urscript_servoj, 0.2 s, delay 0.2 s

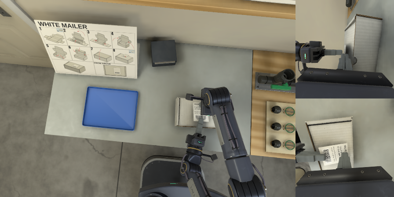R joints -40 55 -34 59 8 78 -76, 570 -23 100, 1 0 -100, 100 3 1, 0. L joints -83 67 -54 128 26 -48 -67, 495 -22 91, 97 -18 -18, -17 3 -98, 0. Torso joints 413. Base. Camera 427 214 1078, 15 1 -99, 9 -100 0
servoj([-0.6946, 0.9565, -0.5907, 1.0225, 0.1412, 1.3581, -1.3341]) # right
rq_move(255) # right
servoj([-1.4572, 1.1622, -0.9349, 2.2359, 0.4595, -0.8364, -1.1660]) # left
rq_move(254) # left
set_torso([0.413])
set_base([0.000, 0.000, 0.0000])

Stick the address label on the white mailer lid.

servoj([-0.6856, 0.9691, -0.5819, 1.0545, 0.1421, 1.3115, -1.3376]) # right
servoj([-1.4559, 1.1613, -0.9352, 2.2347, 0.4575, -0.8351, -1.1660]) # left
set_base([0.000, 0.000, 0.0001])
